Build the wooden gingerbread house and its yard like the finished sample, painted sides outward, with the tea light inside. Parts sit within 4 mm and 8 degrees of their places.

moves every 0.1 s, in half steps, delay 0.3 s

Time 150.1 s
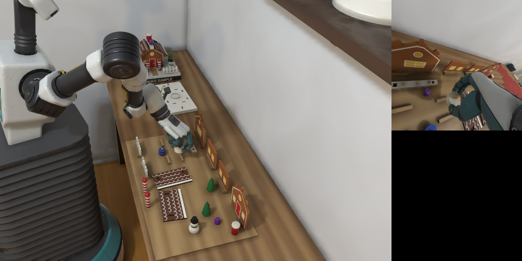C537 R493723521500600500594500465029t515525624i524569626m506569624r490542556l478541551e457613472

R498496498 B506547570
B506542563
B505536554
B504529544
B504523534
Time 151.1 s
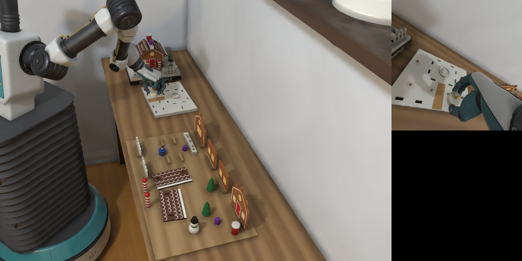C537 R462723609500600500600500505029t515525624i524569626m506569624r490542556l478541551e447613553

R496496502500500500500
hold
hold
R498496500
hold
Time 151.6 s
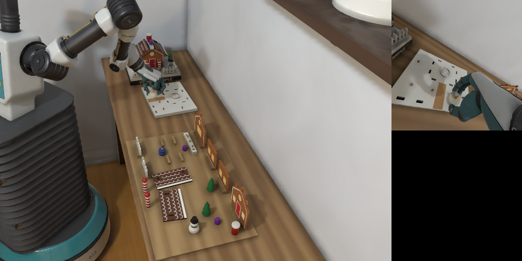C537 R462723609500600500600500505029t515525624i524569626m506569624r490542556l478541551e446613555

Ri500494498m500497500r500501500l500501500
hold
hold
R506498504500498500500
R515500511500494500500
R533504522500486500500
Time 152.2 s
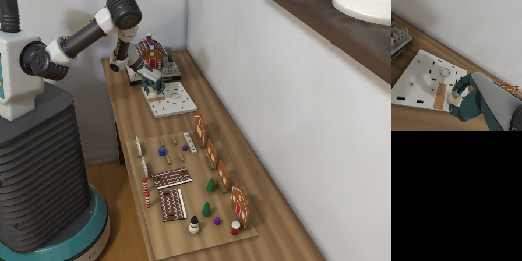C537 R462723609500600500600500505029t515525624i524569625m507569625r490543556l478542551e446613555

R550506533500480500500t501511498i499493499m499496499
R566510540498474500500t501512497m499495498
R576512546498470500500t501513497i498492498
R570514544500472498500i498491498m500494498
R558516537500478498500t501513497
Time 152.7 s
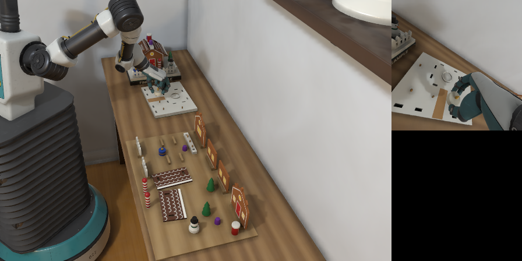C537 R468724613499600500599501513029t515525624i524569625m506569625r490543556l478542551e448615554

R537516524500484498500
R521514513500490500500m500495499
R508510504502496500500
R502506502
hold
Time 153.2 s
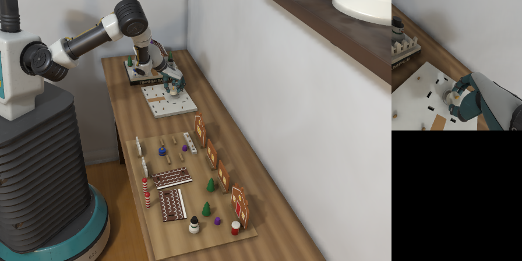C537 R484729622500600498594501534028t515525624i524569625m506569625r490543556l478542551e451621559

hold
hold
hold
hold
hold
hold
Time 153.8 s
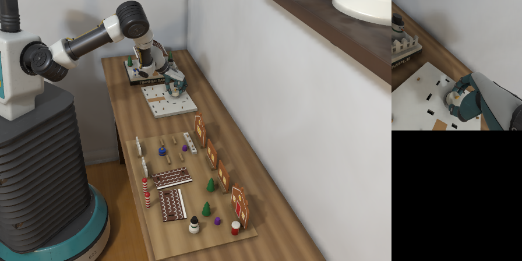C537 R486731623500600499594501535028t515525624i524569625m506569625r490543556l478542551e451623560

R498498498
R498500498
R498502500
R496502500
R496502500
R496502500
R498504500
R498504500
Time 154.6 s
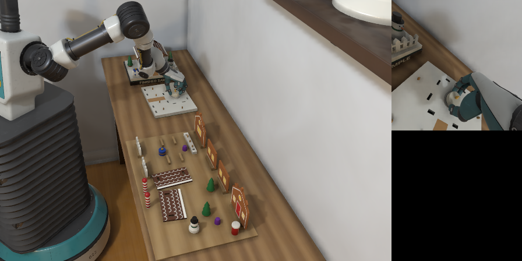C537 R485732623500600499594501535028t515525624i524569625m506569625r490543556l478542551e452623560

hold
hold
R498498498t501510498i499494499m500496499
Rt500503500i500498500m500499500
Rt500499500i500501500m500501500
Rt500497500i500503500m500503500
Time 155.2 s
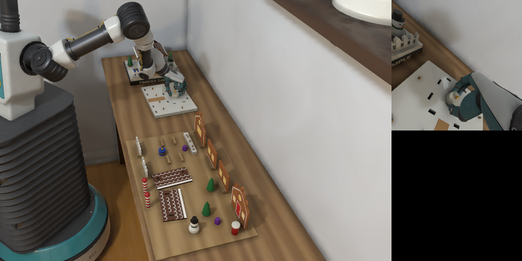C537 R485733623500600499594500535028t515525624i524569625m506569625r490543556l478542551e452624561

Rt500497500i500505500m500504500
hold
Rm500503500
hold
R498496500t500496500i500504500m500507501r500499501l500499501
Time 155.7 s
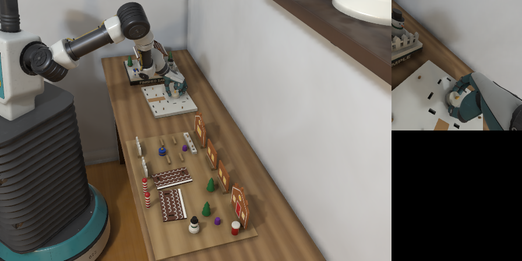C537 R486733623500600499594500535035t515522624i524572626m506571625r490543556l478542551e452624561

R498488500m500508501r500498504l500500503
R498478500t500496500l500499504
R506458494500502498500m500501500r500499507l501498506
R519444489500506498500t501503500i500496500m501495500r500499507l501497506
R537430480500510496500
R556426473500514494500t501502500i500499500m500499500r500500502
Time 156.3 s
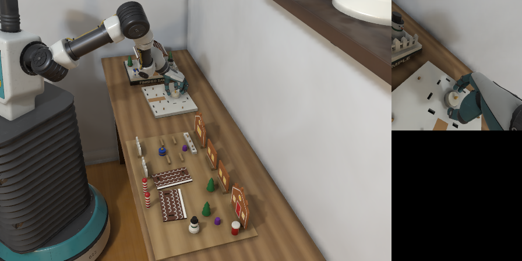C537 R486731623500600499594501535047t514517625i524577626m506580626r490541560l478541554e452623560

R576434464500518494500t500507499i500497499m500498499r500501499l500501499
R588448459500522494500t500501500i500499500m500498500r500501500l500501500
R588468459500522492500m500498500
R578480462500520492500r500500501
R556490471500516494500
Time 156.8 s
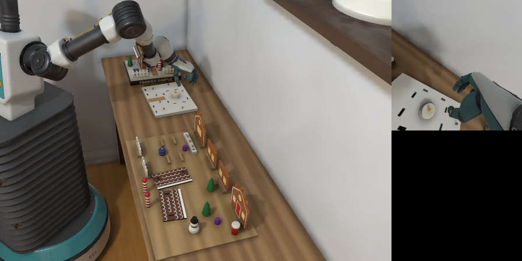C537 R499716617503600499597497525037t515522624i524573625m506575625r490540565l478539559e450619549

R535492482500510496500
R517496491
R504496496500502498500
hold
hold
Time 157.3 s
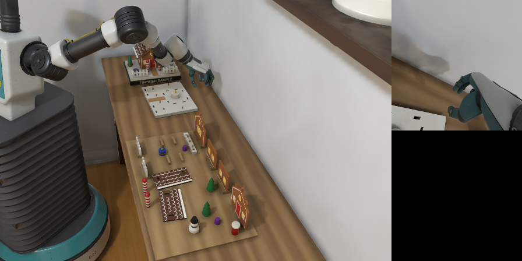C537 R515713610507600499599493511038t515521625i524573626m506574625r490541566l478540559e452622546

B500500499
B502504491
B506512475
B511520457
B515526443
B518529436
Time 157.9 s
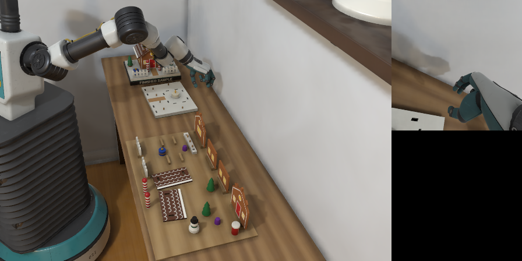C537 R516713608508600499599492510038t515521625i524573626m506574625r490541566l478540559e452622545

B519530433
B517528437
B514524446
B510518460
B506510477
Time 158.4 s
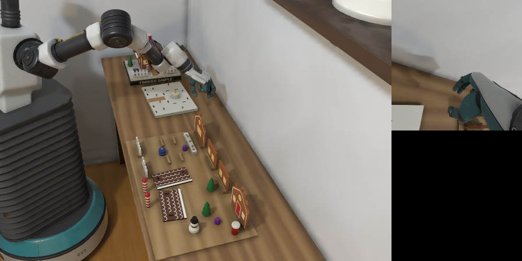C537 R516712585508600497599492490038t515521625i524573626m506574625r490541566l478540559e441622536

hold
hold
hold
hold
hold
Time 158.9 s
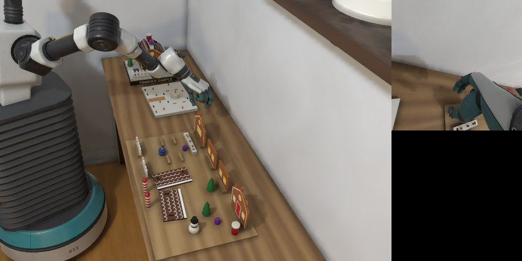C537 R514713570507600497597492478038t515521625i524573626m506574625r490541566l478540559e433623530

hold
hold
hold
R500486492500502500500
R503474482500504500500
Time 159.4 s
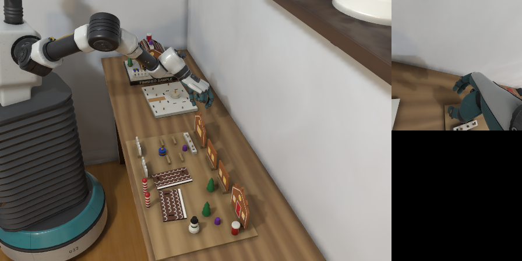C537 R514713570507600496597492478038t515521625i524573626m506574625r490541566l478540559e433622531

R510456468500508500500
R515446455500510500500
R522440437500514500500
R526444421502518502500
R529458407502520502500
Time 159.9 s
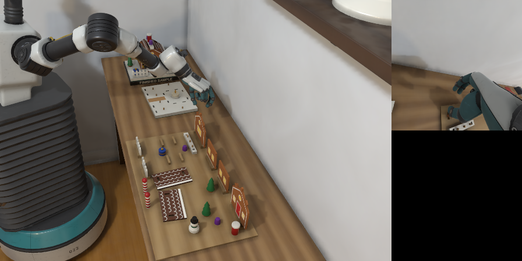C537 R515709567507600496597492475038t515521625i524573626m506574625r490541566l478540559e432622528

R530472400500522502500
R528486395500524502500
R526492391500526502500
R522496389502526500500
R516496387502526500500
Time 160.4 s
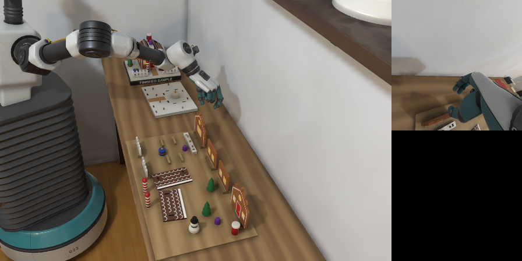C537 R522698547505600497592494461038t515521625i524573626m506574625r490541566l478540559e429624518

R508494386500528500500
R502494386500528502500
R496496388500528502500
R492498387502528502500
R486506393502526500500
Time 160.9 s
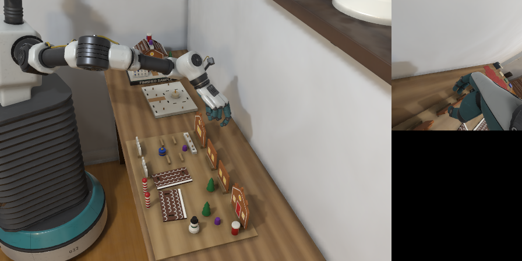C537 R528698516503600498579496439038t515521625i524573626m506574625r490541566l478540559e428633510

R482516397502526500500
R479536411500522500500
R480554423500520500500
R481566441500516500500
R485568453500512500500
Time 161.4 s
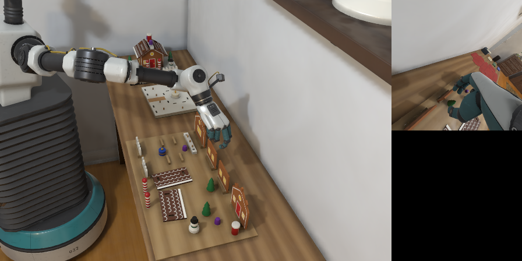C537 R526699492501600500565499424038t515521625i524573626m506574625r490541566l478540559e427639505

R486556469500508500500
R489540481500506500500
R490520493
R494508500
R494500502
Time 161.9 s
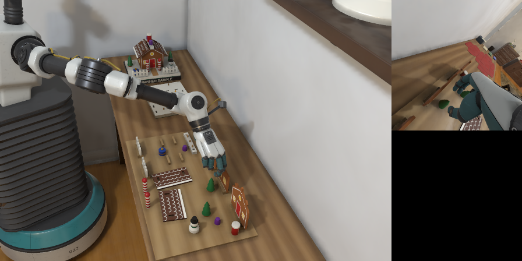C537 R523715477500600500555500416038t515521625i524573626m506574625r490541566l478540560e428647505

hold
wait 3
R492494502
R490492503
hold
hold
